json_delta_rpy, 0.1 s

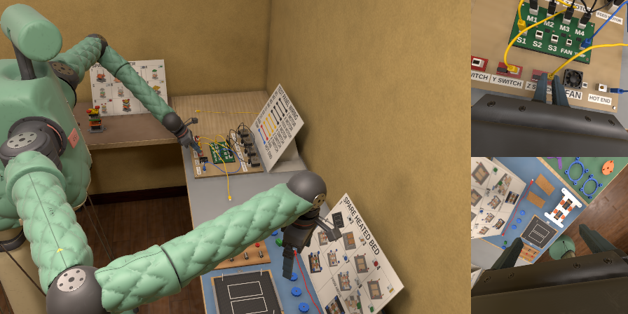R 729 -595 434, 0 0 -100, -65 -76 0, 110. L 608 511 45, 58 -1 -81, -1 -100 0, 11. Base. Camera 423 -1307 1246, 17 81 -56, 98 -19 2

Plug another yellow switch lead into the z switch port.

{"right": {"position": {"x": -0.1, "y": -0.6, "z": -0.2}}, "left": {"position": {"x": -0.1, "y": -1.6, "z": -0.9}, "grip": 0.00}}
